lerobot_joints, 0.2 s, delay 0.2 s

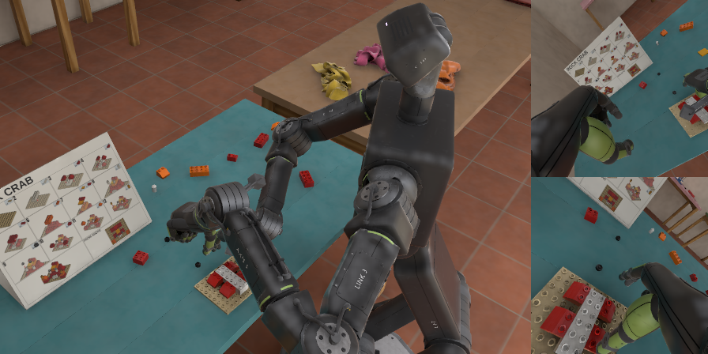R joints 57 -3 -99 86 -155 101 -60, 401 79 53, 1 0 -100, 90 -44 0, 96, tips 15 -12 123, 23 105 125, 6 102 125, -10 40 66, -21 39 59. L joints 58 82 -43 128 84 -70 20, 401 289 335, 0 0 -100, -90 44 0, 22, tips 15 -21 124, 15 -73 125, 6 -44 74, -10 -40 66, -22 -40 59. Torso joints 476. Base. Camera 93 977 1164, 18 -74 -65, -96 -27 4
{"right_j1.pos": 57.3, "right_j2.pos": -3.5, "right_j3.pos": -99.3, "right_j4.pos": 86.1, "right_j5.pos": -154.7, "right_j6.pos": 100.9, "right_j7.pos": -59.9, "right_grip.pos": 100, "right_thumb_x.pos": 14.7, "right_thumb_y.pos": -12.0, "right_thumb_z.pos": 123.1, "right_index_x.pos": 22.9, "right_index_y.pos": 105.0, "right_index_z.pos": 124.6, "right_middle_x.pos": 5.8, "right_middle_y.pos": 102.3, "right_middle_z.pos": 125.5, "right_ring_x.pos": -10.1, "right_ring_y.pos": 40.5, "right_ring_z.pos": 66.0, "right_little_x.pos": -21.2, "right_little_y.pos": 38.9, "right_little_z.pos": 59.3, "left_j1.pos": 57.7, "left_j2.pos": 81.7, "left_j3.pos": -42.6, "left_j4.pos": 127.7, "left_j5.pos": 84.1, "left_j6.pos": -69.8, "left_j7.pos": 19.5, "left_grip.pos": 23, "left_thumb_x.pos": 14.6, "left_thumb_y.pos": -20.9, "left_thumb_z.pos": 124.2, "left_index_x.pos": 14.9, "left_index_y.pos": -73.2, "left_index_z.pos": 125.1, "left_middle_x.pos": 6.2, "left_middle_y.pos": -43.5, "left_middle_z.pos": 74.0, "left_ring_x.pos": -10.0, "left_ring_y.pos": -40.2, "left_ring_z.pos": 65.7, "left_little_x.pos": -21.6, "left_little_y.pos": -39.6, "left_little_z.pos": 59.3, "t1.pos": 475.8, "forward.pos": 0.0, "left.pos": 0.0, "turn_left.pos": 0.0}

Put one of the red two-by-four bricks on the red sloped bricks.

{"right_j1.pos": 58.4, "right_j2.pos": -0.7, "right_j3.pos": -99.9, "right_j4.pos": 88.9, "right_j5.pos": -153.5, "right_j6.pos": 101.3, "right_j7.pos": -58.1, "right_grip.pos": 86, "right_thumb_x.pos": 14.7, "right_thumb_y.pos": -3.0, "right_thumb_z.pos": 124.3, "right_index_x.pos": 23.3, "right_index_y.pos": 97.9, "right_index_z.pos": 124.8, "right_middle_x.pos": 5.8, "right_middle_y.pos": 94.2, "right_middle_z.pos": 124.7, "right_ring_x.pos": -10.2, "right_ring_y.pos": 40.4, "right_ring_z.pos": 66.2, "right_little_x.pos": -20.8, "right_little_y.pos": 39.0, "right_little_z.pos": 59.0, "left_j1.pos": 57.8, "left_j2.pos": 81.6, "left_j3.pos": -42.6, "left_j4.pos": 127.7, "left_j5.pos": 84.0, "left_j6.pos": -69.9, "left_j7.pos": 19.6, "left_grip.pos": 24, "left_thumb_x.pos": 14.7, "left_thumb_y.pos": -20.8, "left_thumb_z.pos": 124.2, "left_index_x.pos": 14.8, "left_index_y.pos": -72.8, "left_index_z.pos": 125.0, "left_middle_x.pos": 6.0, "left_middle_y.pos": -43.7, "left_middle_z.pos": 74.5, "left_ring_x.pos": -10.0, "left_ring_y.pos": -40.2, "left_ring_z.pos": 65.8, "left_little_x.pos": -21.4, "left_little_y.pos": -39.6, "left_little_z.pos": 59.3, "t1.pos": 475.5, "forward.pos": 0.1, "left.pos": 0.0, "turn_left.pos": 0.0}
